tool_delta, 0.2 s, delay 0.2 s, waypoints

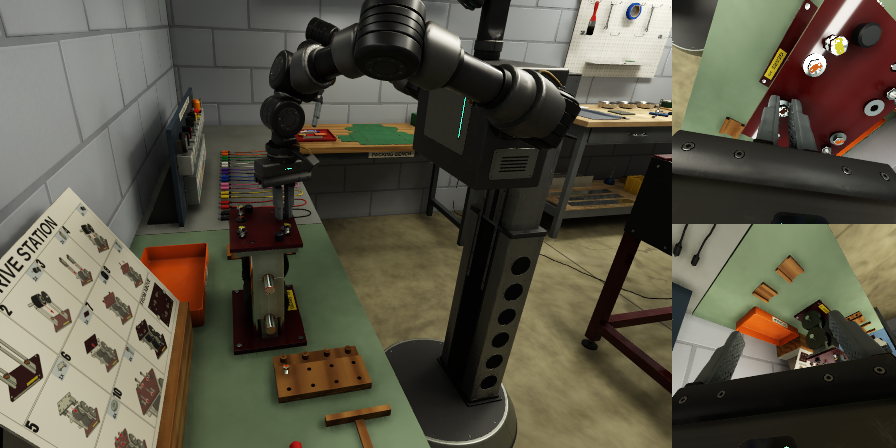R -107 271 1297, -15 88 -45, 95 0 -31, 100. L -99 371 822, 0 100 0, -84 0 -55, 12. Camera 1394, 2 43 90, 100 -4 0

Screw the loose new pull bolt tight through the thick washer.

R500500500 L498504500500500567496
